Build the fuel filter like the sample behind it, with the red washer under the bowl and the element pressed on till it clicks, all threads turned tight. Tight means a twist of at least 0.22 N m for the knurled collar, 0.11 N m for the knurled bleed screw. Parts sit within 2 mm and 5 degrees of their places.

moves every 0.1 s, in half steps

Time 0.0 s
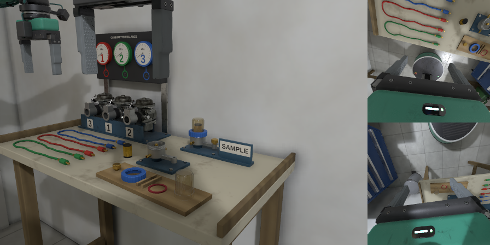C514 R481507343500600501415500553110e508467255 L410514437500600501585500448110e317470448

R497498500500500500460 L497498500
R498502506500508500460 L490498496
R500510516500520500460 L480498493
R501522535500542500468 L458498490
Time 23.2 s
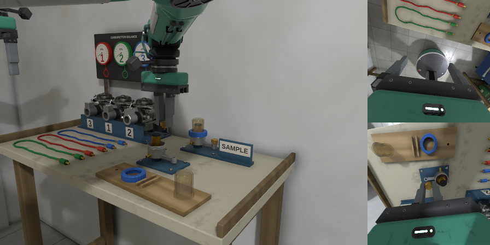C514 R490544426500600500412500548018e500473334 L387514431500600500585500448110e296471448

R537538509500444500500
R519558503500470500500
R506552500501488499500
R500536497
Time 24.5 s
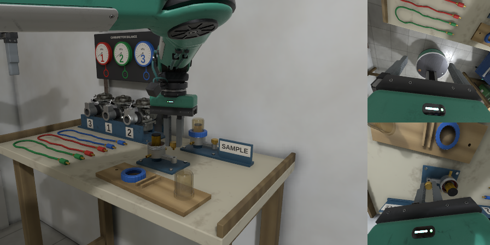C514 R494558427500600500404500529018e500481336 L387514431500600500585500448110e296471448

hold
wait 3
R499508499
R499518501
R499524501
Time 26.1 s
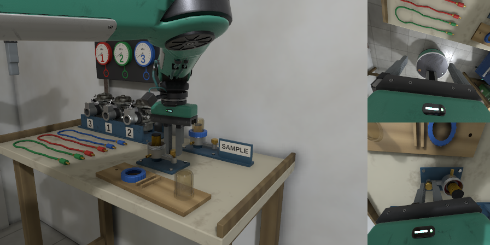C514 R494563428500600500413500550018e499485337 L387514431500600500585500448110e296471448

R499502499500606497500
R499502499499612499500
R499502499500614500500
R499502499500614500500
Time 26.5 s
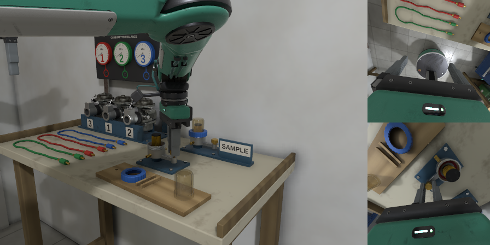C514 R494564428500600500477500597018e499483337 L387514431500600500585500448110e296471448

R499502499499614499500e492494512
R499502499499614499500
R499502499499614499500
R499502499500614500500
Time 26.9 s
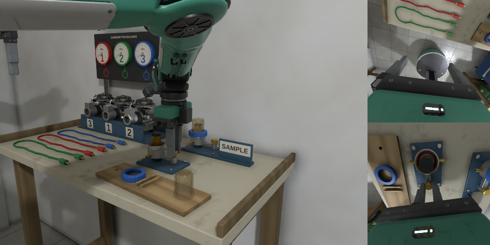C514 R494564428500600500558500582018e498481338 L387514431500600500585500448110e296471448

R497502497500614500500e495492506
R497502497499616499500
R497502497499616499500
R497502497500614500500
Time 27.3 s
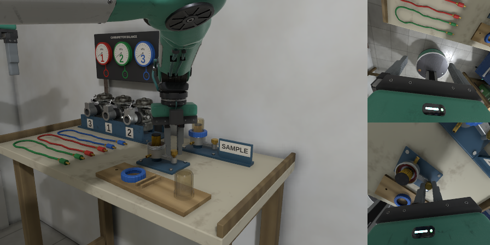C514 R494564428500600500600500509018e498478339 L387514431500600500585500448110e296471448

R497502497500614500500
R497502497499614499500e491492513
R497502497499614499500
R497502497499614499500
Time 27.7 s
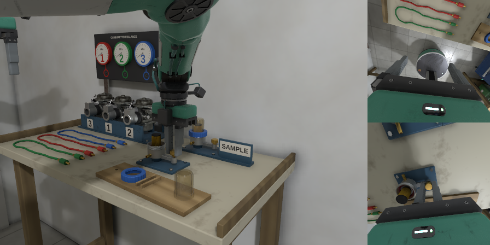C514 R494564428500600500573500431018e497476339 L387514431500600500585500448110e296471448

R497500497499614499500e489488512
R497500497499614499500
R497500497499612499500
R497500497499612499500
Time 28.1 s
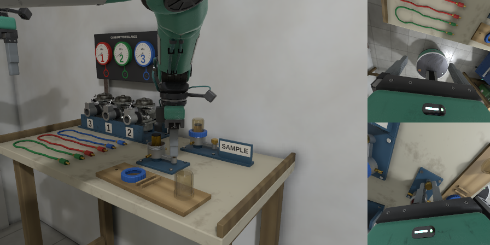C514 R494564428500600501496501400018e496473340 L387514431500600500585500448110e296471448

R497500497499614499500e496508507
R497500497499614499500
R497500497500608500500
R497500497500588500500
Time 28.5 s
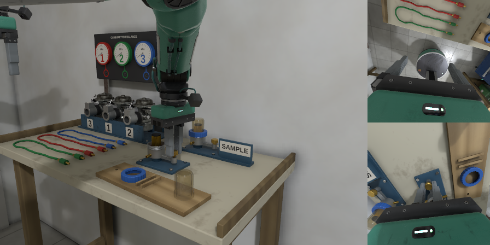C514 R494564428501600501423501437018e495472341 L387514431500600500585500448110e296471448

R497498497499564501500
R497498497499534501500
hold
R497498497500502500500
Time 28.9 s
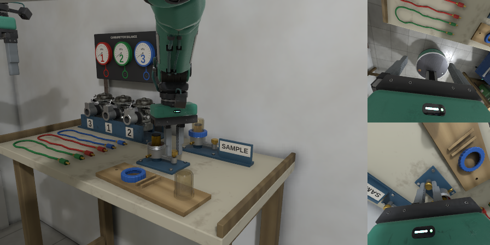C514 R494564428500600500407500463018e495471341 L387514431500600500585500448110e296471448

hold
hold
R497498497499498501510
R497498497499498501509
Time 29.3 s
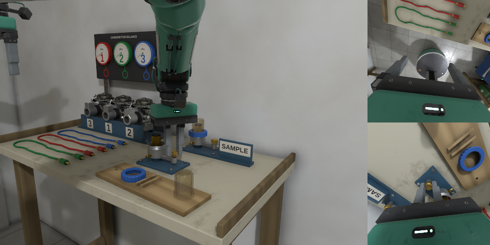C514 R494564428500600500407500463028e495471341 L387514431500600500585500448110e296471448

hold
R501498499
R501498499500494500500
R499498499500470500500
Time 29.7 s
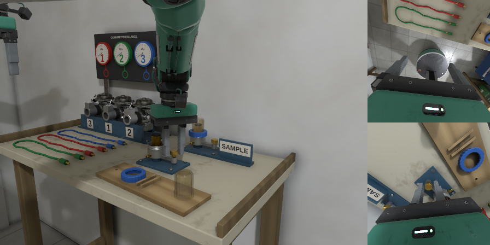C514 R494564428500600500408500461027e495471342 L387514431500600500585500448110e296471448

R499498499503440500500
R500498497501412501500
R500498497500394500500
R499498499500388500500
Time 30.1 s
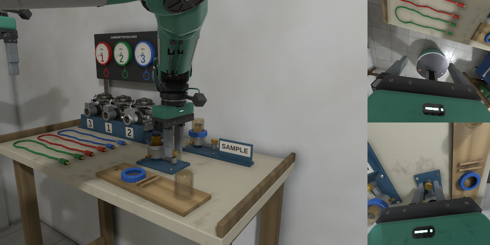C514 R494564427500600500447500415027e496474340 L387514431500600500585500448110e296471448

R499498499501388501500e501514501
R500498497501388501500
R500498497500386500500
R500500497500386500500
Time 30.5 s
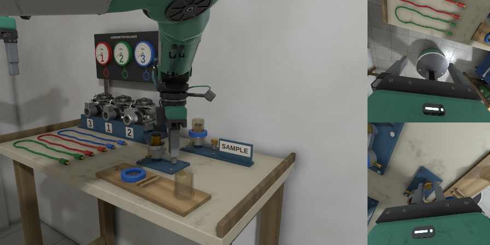C514 R494564427500600500529500404027e497476339 L387514431500600500585500448110e296471448

R500498500501386501500
R499498499501388501500
R499498499501388501500e499508501
R499498499501386501500
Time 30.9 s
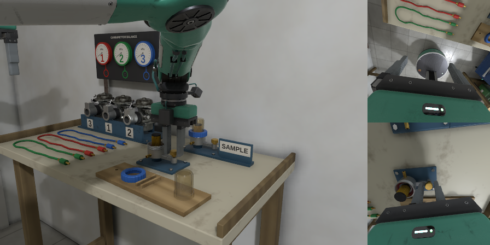C514 R494564428500600500591500459027e498479339 L387514431500600500585500448110e296471448

R499498499501386501500
R500498497500386500500
R500498497500388500500
R499498499501388501500
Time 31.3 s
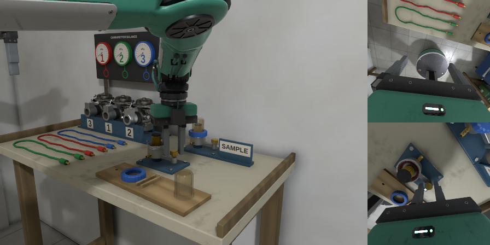C514 R494564427500600499591500542027e499481338 L387514431500600500585500448110e296471448

R499498499501386501500
R500498497501386501500e499506501
R499498499500388500500
R499496499500388500500
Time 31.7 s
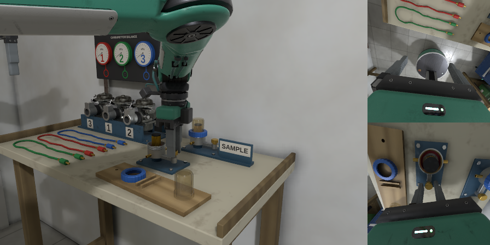C514 R494564428500600500528500596027e499483337 L387514431500600500585500448110e296471448

R499498499500386500500
R500498497501386501500
R499498499501392501500
R499498499500412500500e495502509
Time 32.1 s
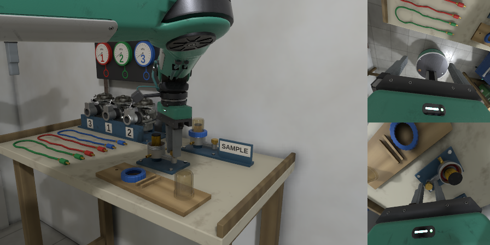C514 R494564428500600501447500584027e500485336 L387514431500600500585500448110e296471448

R499498499500436500473
R499498499500464500500
hold
hold
